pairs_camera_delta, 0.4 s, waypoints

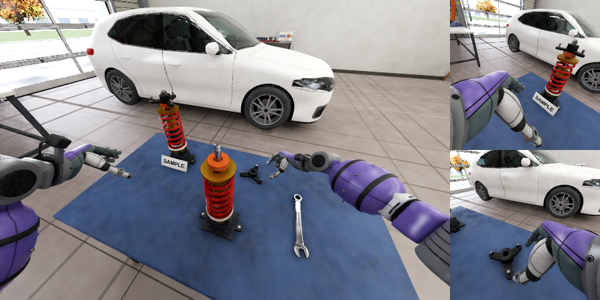R 201 82 658, -57 60 56, 6 -65 76, 43, tips 15 7 125, 15 86 126, 7 44 75, -10 40 66. L -307 39 441, 49 31 82, 66 48 -58, 96, tips 15 12 123, 21 -105 124, 4 -106 126, -12 -107 122. Base. Camera 1267, 0 -76 -65

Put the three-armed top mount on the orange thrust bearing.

R: position x=+0 y=+0 z=+0 rotation rx=+0.0 ry=+0.1 rz=+0.0 grip=+1 thumb thumb_x=+0 thumb_y=+0 thumb_z=+0 index index_x=+0 index_y=+0 index_z=+0 middle middle_x=+0 middle_y=+0 middle_z=-1 ring ring_x=+0 ring_y=+0 ring_z=+0 | L: position x=+0 y=+0 z=+1 rotation rx=-0.1 ry=+0.0 rz=+0.0 thumb thumb_x=-1 thumb_y=+1 thumb_z=+0 index index_x=+0 index_y=-1 index_z=-1 middle middle_x=+0 middle_y=-1 middle_z=+0 | base forward=+13 left=-30 turn_left=+5.8
